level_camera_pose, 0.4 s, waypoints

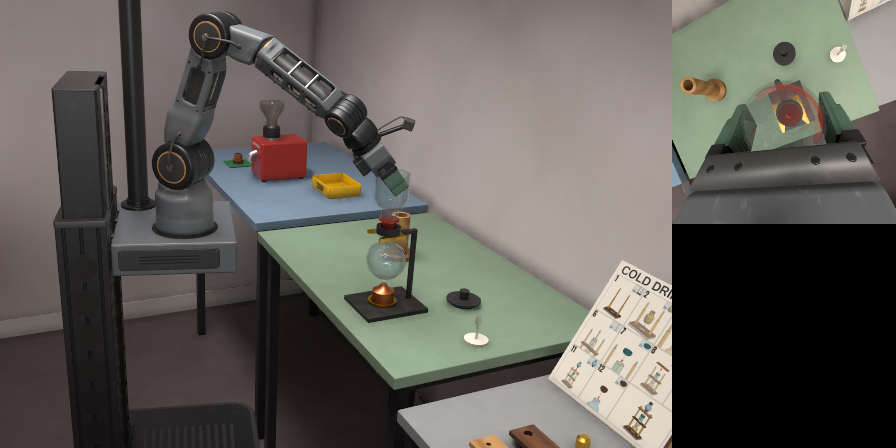R 154 484 1581, 62 78 11, 19 -1 -98, 78. Base. Camera 1578, 2 35 94, 100 -5 0
R539621645562578511519499402078 B500500500

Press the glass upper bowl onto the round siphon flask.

R539627645562578511519499402064
